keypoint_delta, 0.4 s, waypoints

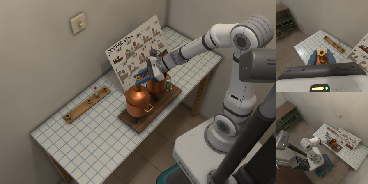R -2 936 769, -81 57 -13, -16 1 99, 31. Base. Camera 1258, 0 80 60, 100 0 0

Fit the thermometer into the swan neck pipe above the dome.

R502459507499501504500499504 B500500500
